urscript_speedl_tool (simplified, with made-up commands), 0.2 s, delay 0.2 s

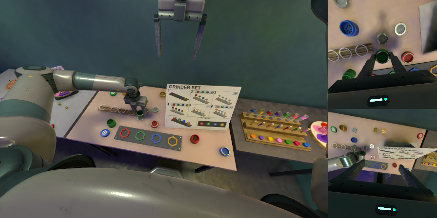R 51 237 435, 0 100 0, 98 0 -17, 128. L -167 648 417, 0 100 1, 98 0 -21, 54. Base. Head 10 55. Camera 1517, 0 82 57, 100 0 0

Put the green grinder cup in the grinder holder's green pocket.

right: speedl(in_tool([0.000, 0.000, 0.000, 0.00, 0.00, 0.00]), a=5)
right: rq_move(0)
left: speedl(in_tool([-0.201, 0.060, 0.025, 0.00, -0.01, 0.18]), a=5)
left: rq_move(162)
set_base([0.000, 0.000, 0.00])
set_head([0.00, 0.00])
